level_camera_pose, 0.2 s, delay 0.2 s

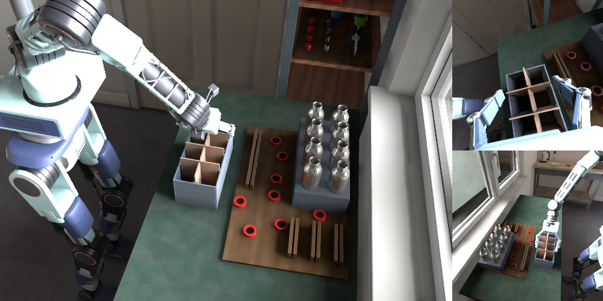R -38 955 934, 12 82 56, 98 0 -21, 118. Base. Camera 1101, 1 75 66, 100 -1 0
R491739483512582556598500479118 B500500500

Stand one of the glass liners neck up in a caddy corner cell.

R499720479516584551595500469059
